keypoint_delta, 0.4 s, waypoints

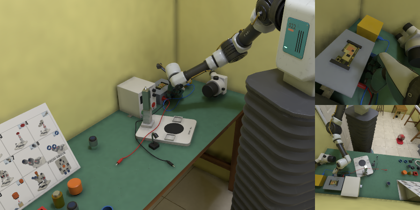R 40 828 1476, -35 94 2, 60 21 77, 0, tips 15 37 106, 18 57 108, 6 45 63, -10 43 56, -22 42 51. Base. Camera 1570, -2 51 86, 100 4 0

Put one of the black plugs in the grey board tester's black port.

R501500499496499496502501505t500495500i500503500m500500500r500500500l500499501 B500500500
